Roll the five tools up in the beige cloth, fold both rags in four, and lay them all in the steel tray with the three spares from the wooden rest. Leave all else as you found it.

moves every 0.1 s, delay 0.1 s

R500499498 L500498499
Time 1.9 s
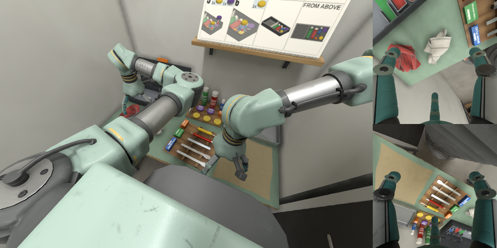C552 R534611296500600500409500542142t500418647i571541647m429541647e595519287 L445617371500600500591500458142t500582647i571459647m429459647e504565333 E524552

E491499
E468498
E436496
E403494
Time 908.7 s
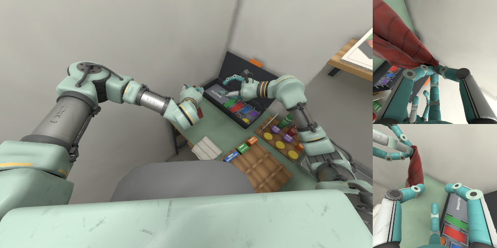C557 R546606366427544553565518574046t500469647i527516646m473516646e613608275 L508601365517540590422450537000t500509645i505495644m495496643e432555323 E497556

R519516478515494510500 L506475492488512508500
R519516478514494510500 L506475492488512508500
R519515478514495510500 L507475492488513507500
R518515478514495510500 L507474493488513507500
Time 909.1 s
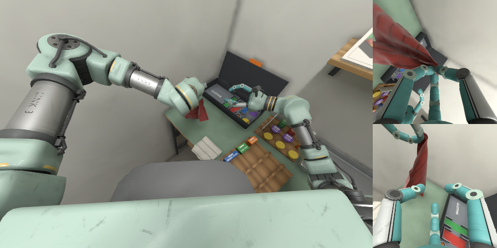C557 R551610360420529553558514580046t500469647i527516646m473516646e613614265 L510594363523552582431449552000t500509645i505495644m495496643e430543322 E497556

R518516478515494510500 L507474493488513508500
R519516478515494510500 L508474493489512508500
R518515479514494509500 L508474493489512508500
R513510484510496507500 L508475493488512507500
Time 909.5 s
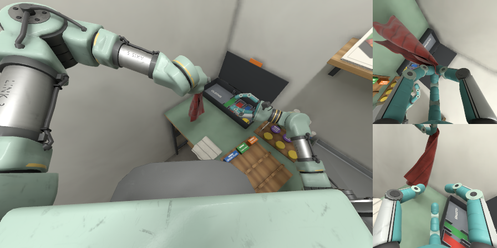C556 R558616353415511551552507585046t500469647i527516646m473516646e608621255 L513587361529564571444451567000t500509645i505495644m495496643e428530320 E497556

L508474493488513507500
L508474493488513507500
L508474493489513508500
L508474493489513508500
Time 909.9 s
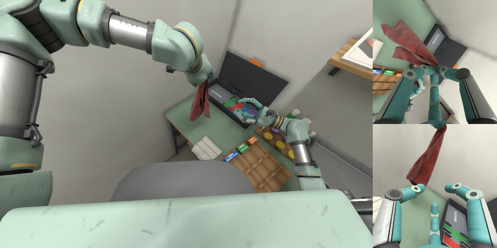C556 R560618351413503549549504587046t500469647i527516646m473516646e605624252 L516579359532576557458457580000t500509645i505495644m495496643e428520318 E497556

L509475493489512508500
L509475493488512508500
L509476493489512507500
L506482494492509505500
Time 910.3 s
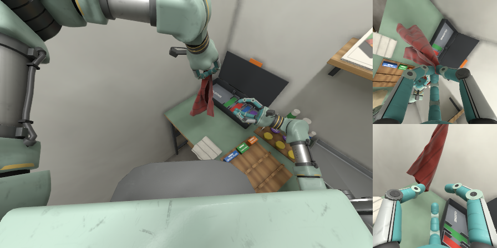C556 R560618351413503549549504587046t500469647i527516646m473516646e605624251 L519571356531586540475466591000t500509645i505496644m495496643e433513315 E497556

hold
hold
hold
hold
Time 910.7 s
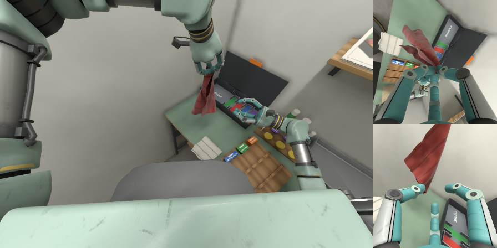C557 R560618351413503549549504587046t500469647i527516646m473516646e605624251 L520569355531588535480470593000t500509645i505496644m495496643e434512315 E497556

hold
hold
hold
R499498498
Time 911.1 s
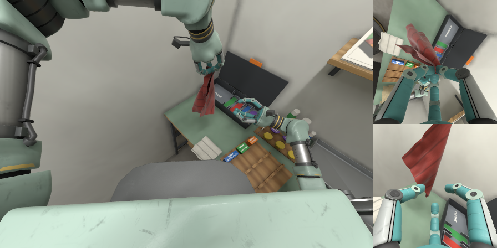C556 R560618351413503549549504587046t500469647i527516646m473516646e605624251 L520569355531588535480469593000t500509645i505496644m495496643e434512315 E497556

hold
hold
hold
hold
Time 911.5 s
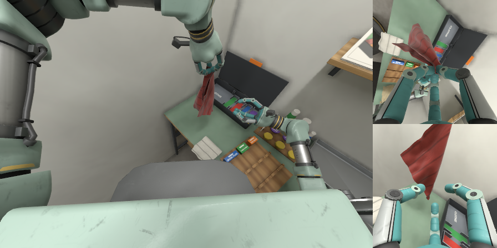C557 R560617350413503549549504587046t500469647i527516646m473516646e605624251 L520569355531588536480469593000t500509645i505496644m495496643e434512315 E497556

hold
hold
hold
hold
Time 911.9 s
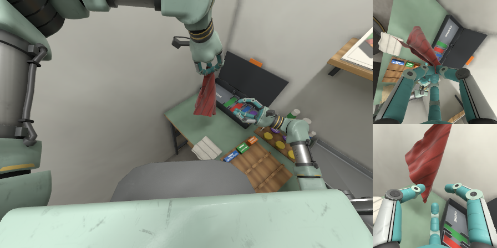C557 R560617350413503549549504587046t500469647i527516646m473516646e605624251 L520569355531588536480469593000t500509645i505496644m495496643e434512315 E497556

hold
hold
hold
hold
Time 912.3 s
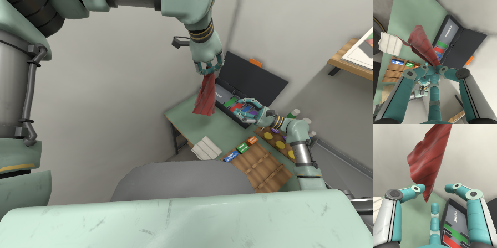C557 R560617350413503549549504587046t500469647i527516646m473516646e605624251 L520569355531588536480469593000t500509645i505496644m495496643e434512315 E497556

hold
hold
hold
hold
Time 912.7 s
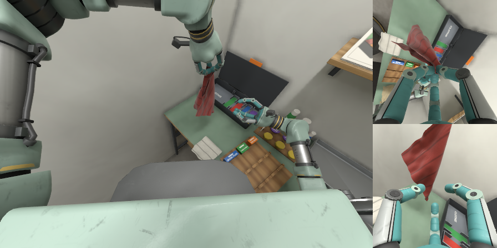C557 R560617350413503549549504587046t500469647i527516646m473516646e605624251 L520569355531588536480469593000t500509645i505496644m495496643e434512315 E497556

hold
hold
hold
hold
